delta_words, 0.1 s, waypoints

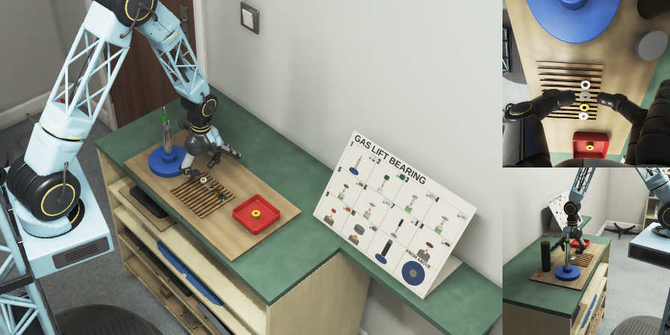R -149 1401 1440, -1 100 -1, 74 1 67, 34, tips 0 -30 158, 30 124 157, 0 28 160, -30 124 158. Camera 2269, 0 69 72, 100 0 0

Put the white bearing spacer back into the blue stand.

R down 2 away 1 tipaway 0 open 1t500500500i500500500m500500500r500502498
